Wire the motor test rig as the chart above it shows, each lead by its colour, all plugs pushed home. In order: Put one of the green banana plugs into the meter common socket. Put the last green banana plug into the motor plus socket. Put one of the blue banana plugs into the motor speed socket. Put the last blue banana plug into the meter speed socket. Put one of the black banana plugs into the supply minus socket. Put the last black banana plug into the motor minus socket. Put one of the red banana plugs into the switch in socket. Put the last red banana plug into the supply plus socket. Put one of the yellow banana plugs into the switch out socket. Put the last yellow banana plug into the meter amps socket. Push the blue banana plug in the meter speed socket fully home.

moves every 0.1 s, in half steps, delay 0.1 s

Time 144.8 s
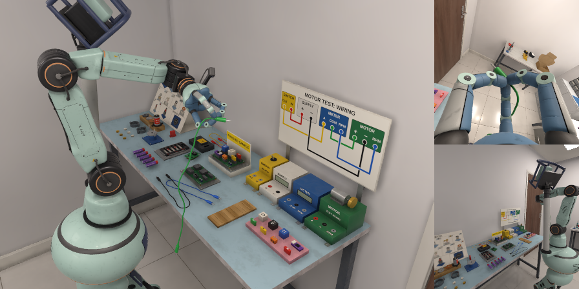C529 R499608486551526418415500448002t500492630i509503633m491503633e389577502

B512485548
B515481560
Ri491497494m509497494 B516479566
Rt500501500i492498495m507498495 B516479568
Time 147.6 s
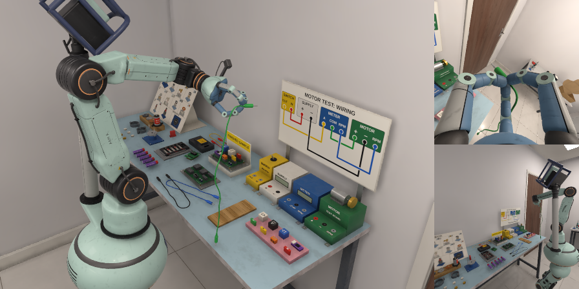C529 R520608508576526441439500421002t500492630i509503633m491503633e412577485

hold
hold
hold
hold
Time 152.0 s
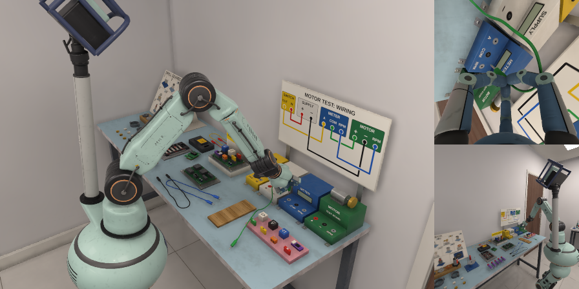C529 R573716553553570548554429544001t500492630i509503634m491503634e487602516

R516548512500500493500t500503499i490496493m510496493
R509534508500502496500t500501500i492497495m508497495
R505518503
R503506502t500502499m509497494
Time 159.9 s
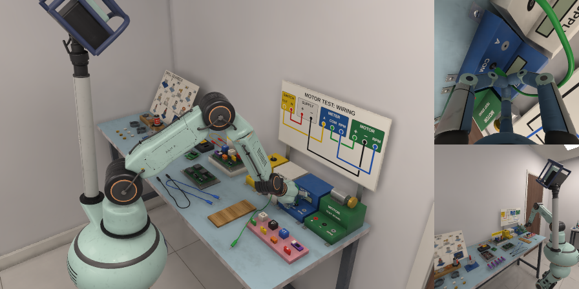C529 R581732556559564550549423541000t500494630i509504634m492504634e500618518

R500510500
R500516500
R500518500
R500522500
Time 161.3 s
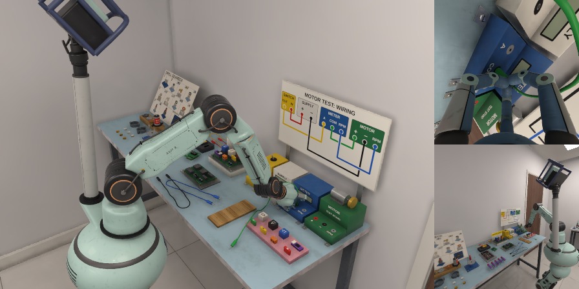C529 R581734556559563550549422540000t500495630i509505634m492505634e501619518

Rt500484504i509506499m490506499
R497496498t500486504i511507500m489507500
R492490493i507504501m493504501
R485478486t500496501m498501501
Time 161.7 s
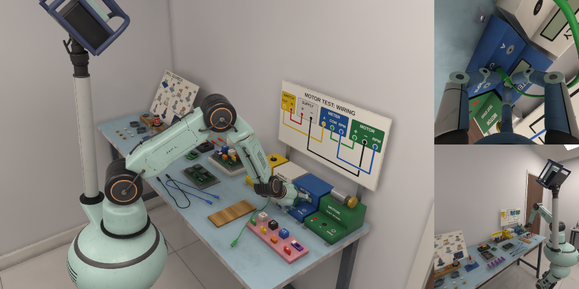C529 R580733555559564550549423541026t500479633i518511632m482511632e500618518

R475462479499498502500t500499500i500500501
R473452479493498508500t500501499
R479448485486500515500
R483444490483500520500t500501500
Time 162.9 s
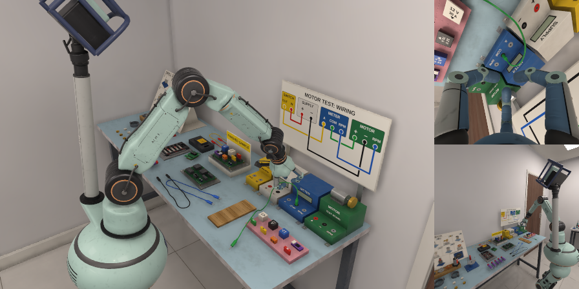C529 R566704546528592526570461560026t500479633i518511633m482510633e479595516

R416496449454498552500
R409524442453498554500
R409548442457498549500
R411556446461498547500
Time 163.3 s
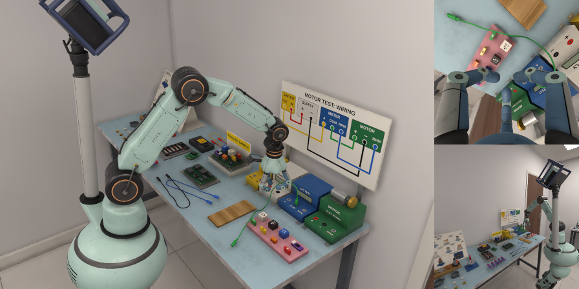C529 R546708534493600495574508566026t500479633i518511633m482510633e481597519

R408558447462498545500
R412564449466498543500
R419570453470498536500
R430576457478498526500
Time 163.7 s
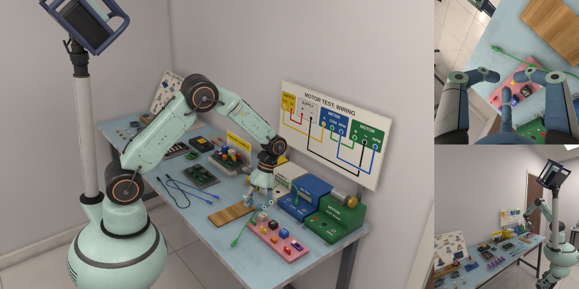C529 R527721522465589471566545560026t500479633i518511633m482510633e488605523

R445578463484498516500
R458576469
R468570475496500500500
R481550484
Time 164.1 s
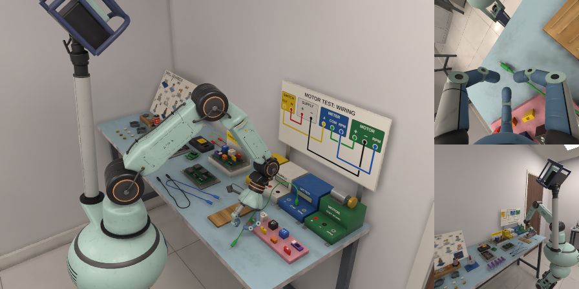C529 R518737515459584464562554557026t500479633i518511633m482510633e495613525

R489530491
R496512495
hold
R500500500
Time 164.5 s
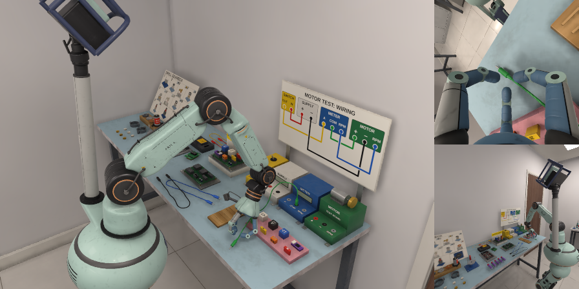C529 R516741513460584464562554557026t500479633i518511633m482510633e496615525

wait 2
R499504497500498500500
R499508495501496498500
R500508493501496498500
R500506493500496500500
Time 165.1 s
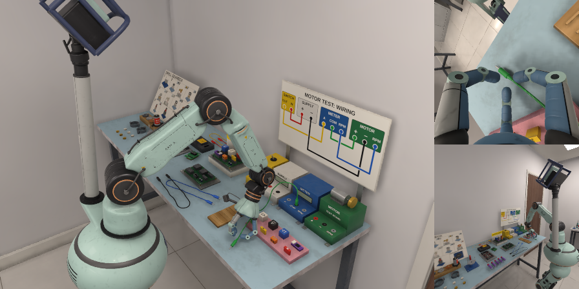C529 R516743512461585463561553558026t500479633i518511633m482510633e496615524

R499508495500496500500
R499508495
R499508495501496498500
R499508495
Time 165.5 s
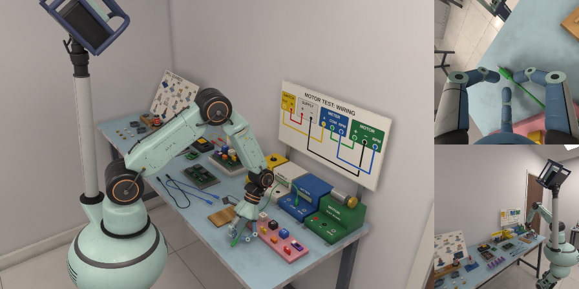C529 R516744511462585463560553560026t500479633i518511633m482510633e497616524

R498506496
R499508497
R499508497
R498508496
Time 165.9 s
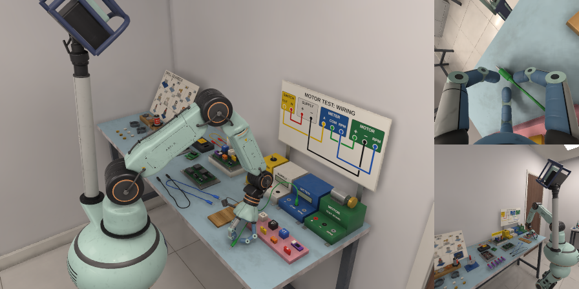C529 R516746510463585463560553561026t500479633i518511633m482510633e497616524

R497508498
R497508498
R498508499
R500508500
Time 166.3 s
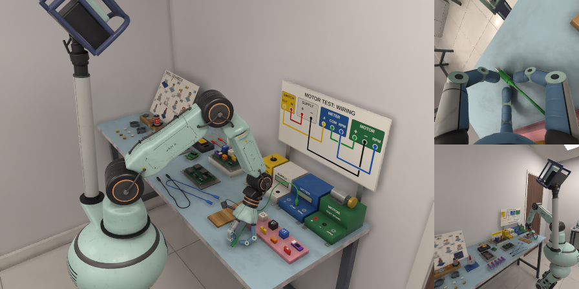C529 R515748510463585463560553560026t500479633i518511633m482510633e498617524

R502508501
R500508500
R500500500
Ri500501500
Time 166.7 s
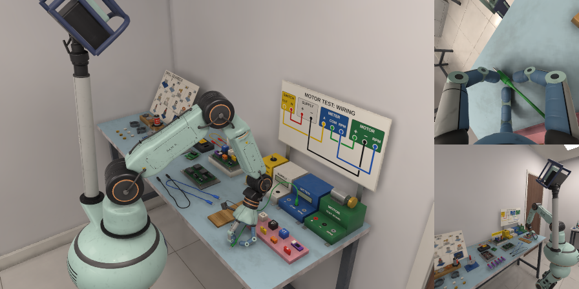C529 R515748510463585463560553561026t500479633i518510633m482510633e498618524

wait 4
Rt500504500i497498500m503498500
R498502499t500505500i496498500m505498500
Rt500505500i496498500m505498500
R500502500t500504500i496498500m505498500
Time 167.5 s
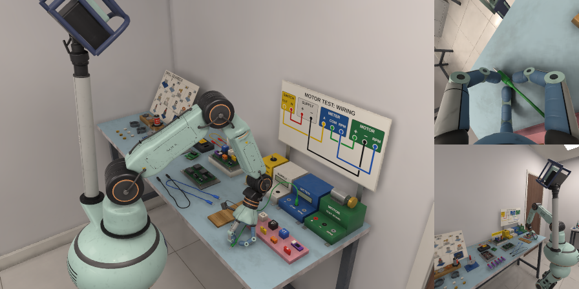C529 R515749510463585463560553561019t500483633i516509633m485508633e498618524

Rt500498500i496498500m504497500
R500504500i496497500m504497500
Ri496497500m505497500
Rt500503499i498500499m502500498
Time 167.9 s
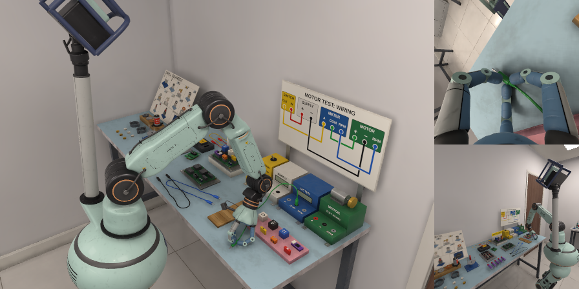C529 R515749510463585463560553561013t500482633i512506633m489505633e499618524

Rt500505498i496499497m504499496
Rt500505498
R500500500i496499497
R502492501t500501500m505498497
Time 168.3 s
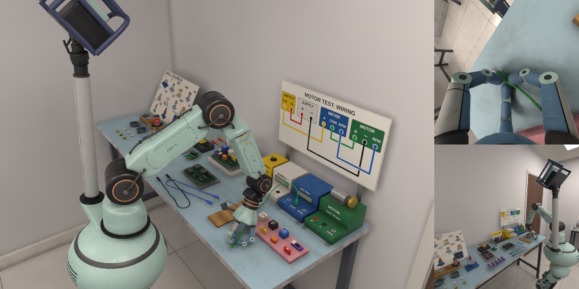C529 R515749510463585463560553561009t500486631i512505632m490505632e499618524

R505478503t500501500i495498496m505498496
R508454507503500495500t500503499i495498497m505498497
R510428510508500491500i494498497m506498497
R509402512516502481500t500503499m507497497
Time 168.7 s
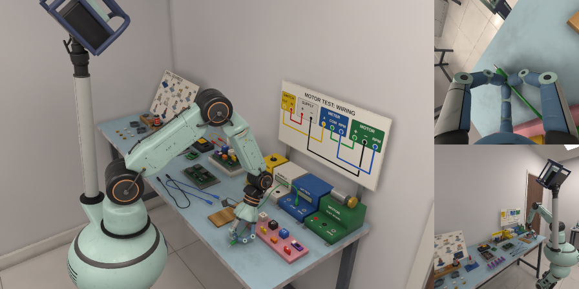C529 R516742511465587464561550561006t500488630i510504631m491504631e493610523

R510386510525502473500t500503499i493497496m507497496
R513378510531502467500t500503499i492497495m508497495
R521380512532502465500t500503499
R539394516533504464500t500503499m508496495
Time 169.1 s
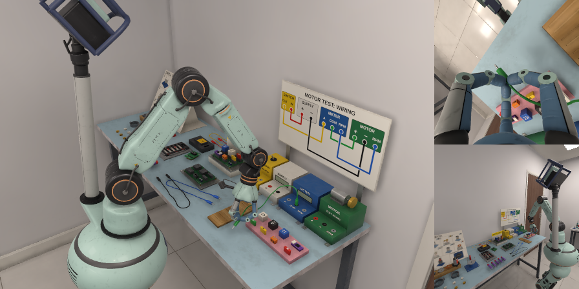C529 R520717514485597482570524568004t500490630i510504632m492504632e470589514

R563406518537504459500
R587434518537502459500t500502500i491497495
R605458519535502463500m509497494
R616480519532504465500
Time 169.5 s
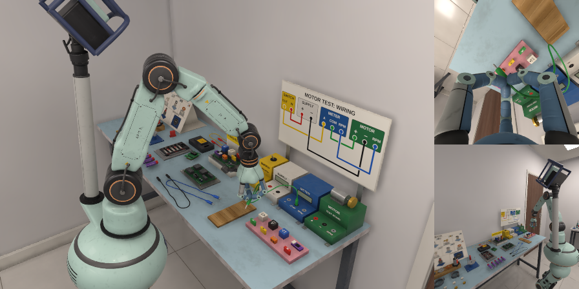C529 R535700519514599508572484567002t500492629i510503632m492503632e460583508

R619490518532504465500i491497494
R619496518532502465500t500502499
R619498518531502467500
R616502519532502468500
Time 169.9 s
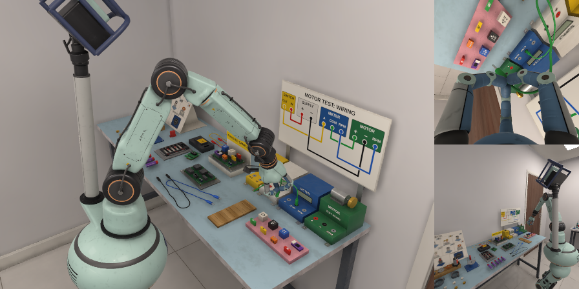C529 R561697523537588530565452559002t500492630i510503632m492503632e471588506

R612510521530502469500
R596530521524502475500
R576548521517500482500
R551560520510500490500
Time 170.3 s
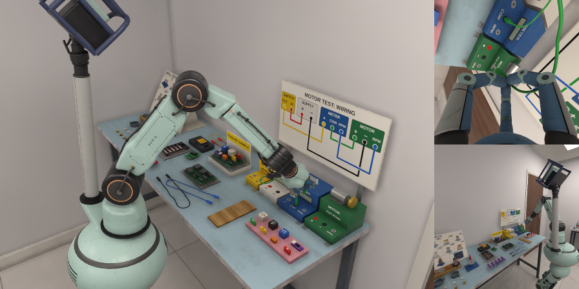C529 R584700528554572544555430547002t500492630i510503632m492503632e486599504

R533568519
R522570518
R519568516
R519564516
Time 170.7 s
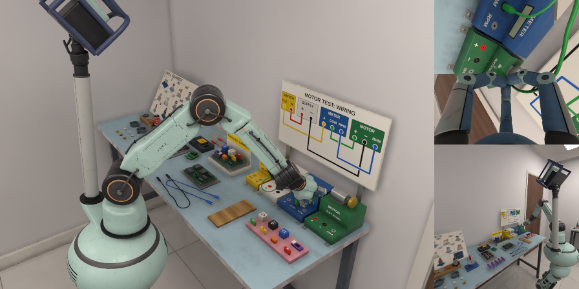C529 R591714531556569547552428545002t500492630i510503632m492503632e496610505

R518560513
R513544510
R506526506
R502512504
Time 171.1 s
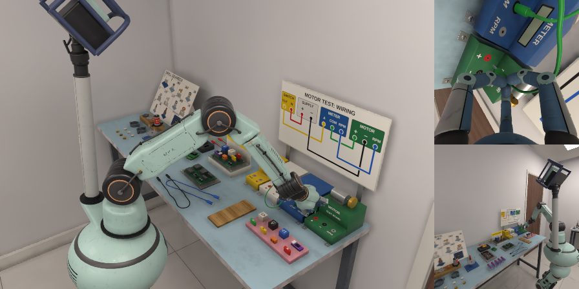C529 R595724534556569547552427545002t500492630i510503632m492503632e501617506

hold
hold
hold
hold
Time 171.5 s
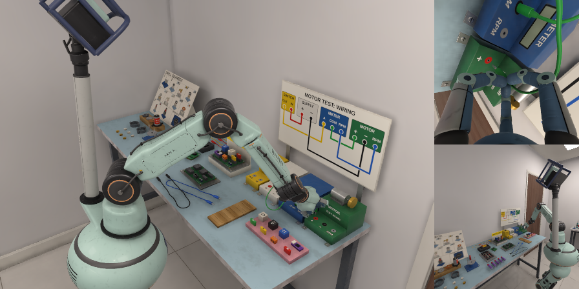C529 R595725534556569547552427544002t500492629i510503632m492503632e502617506

hold
hold
hold
hold
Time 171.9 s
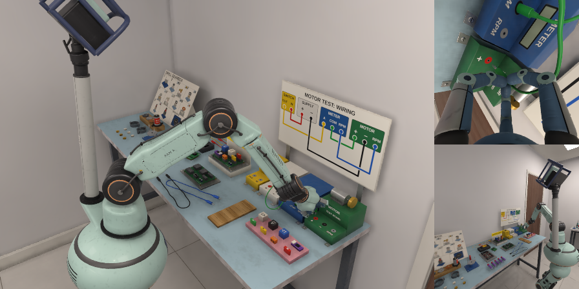C529 R595725534556569547552427544002t500492629i510503632m492503632e502617506

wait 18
R500502500
R500506500
R500508500
R498510499
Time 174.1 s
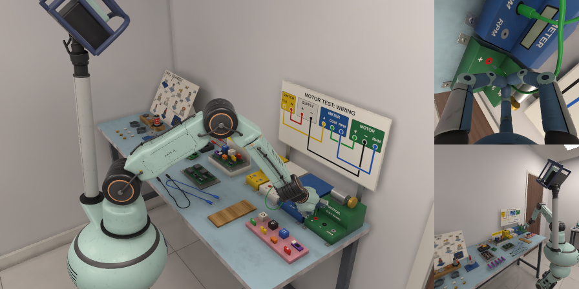C529 R595726534556569547552427544002t500492629i510503632m492503632e502618506

R498510499
R500510500
R500508500
R502508501
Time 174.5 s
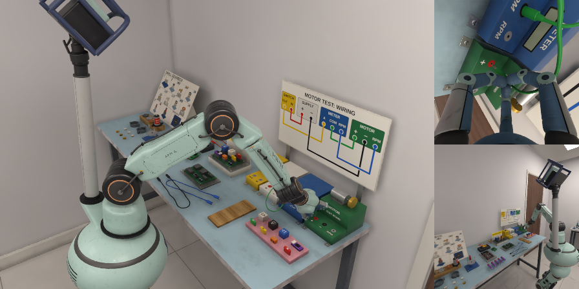C529 R595729534556569547552427544002t500492629i510503632m492503632e503619506

R503506502
R506504501
R506504501
R504506500
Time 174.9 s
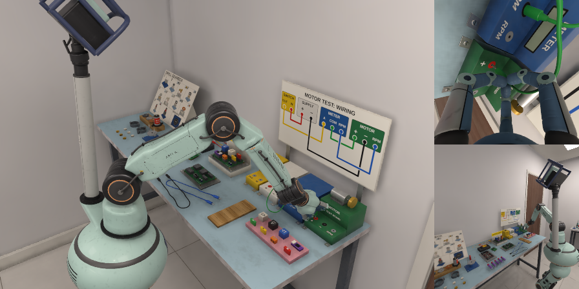C529 R596730534556569547552427544002t500492629i510503632m492503632e504621506

R504504500
R502502497
R499502495
hold
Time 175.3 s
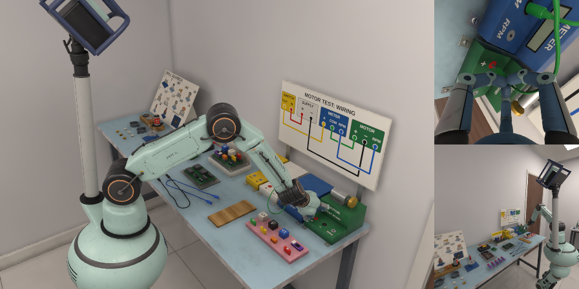C529 R596730534556569547552427544002t500492629i510503632m492503632e504621506

hold
hold
hold
R500502500t500506497i486494489m514493489
Rt500511492i480491482m520490481
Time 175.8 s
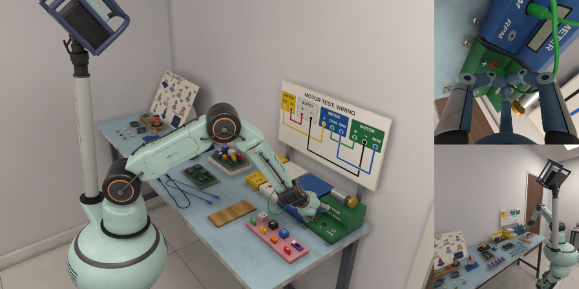C529 R596731534556569547552427544002t500492629i510503632m492503633e504621506

R499504497t500512492i479490481m521489480
R499508497i478490480
R500510500m522489479
R500512500
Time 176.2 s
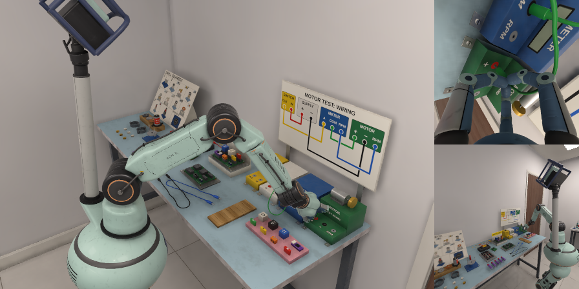C529 R596731533556568547552427544001t500494629i509504633m491504633e505622506

R500514500
R500516500
R500518500500500500500
R500520500
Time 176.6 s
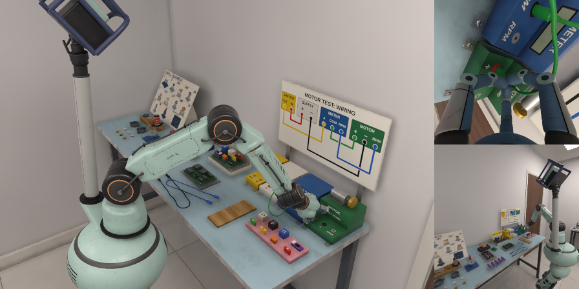C529 R596733533556568547552427544001t500495628i509504633m492504633e505623506

R500522500
R500524500
R500522500
hold
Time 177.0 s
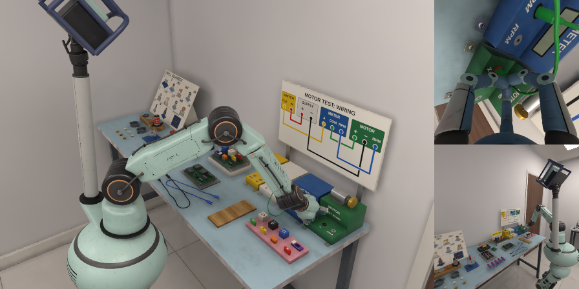C529 R596734533557568547551426544001t500496628i509505633m491505633e506624506

hold
R500512500t500508494i479488481m521487481
R500504500t500500498i488493489m512493489
R502502501t500489502i501501497m498501497
R500502500t500484504i509506500m491506500
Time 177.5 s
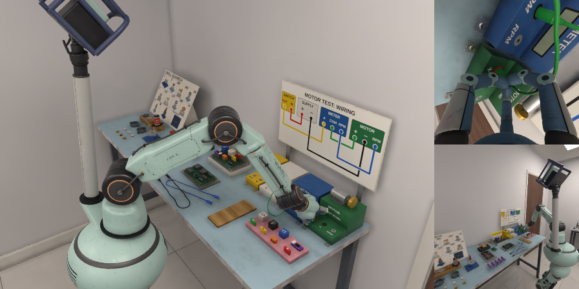C529 R596734534556568547552427544001t500494629i509504632m492504632e505624506

R496496495i510507501m489507501
R491486492499500502500
R483472485498498503500i503502501m496502501
R475458479495496504500
